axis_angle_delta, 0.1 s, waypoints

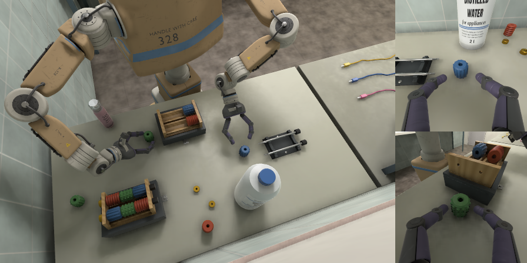R 257 -300 28, -23 82 -53, 96 27 0, 49, tips 0 -34 146, 0 32 146. L 477 19 55, 82 -21 -53, -25 -97 0, 57, tips 0 37 146, 0 -36 146. Base. Camera 702 -334 882, -37 24 -90, 55 84 0

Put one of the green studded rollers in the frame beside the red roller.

right position: -0.1 0.3 -0.2; rotation: -0.36 -0.86 0.37 0.8; gripper: 5.0; thumb: 0.0 0.0 0.0; index: 0.0 0.1 0.0
left rotation: 0.34 -0.12 -0.93 0.6; thumb: 0.0 0.0 0.0; index: 0.0 0.0 0.0
base: 0.0 0.0 0.0
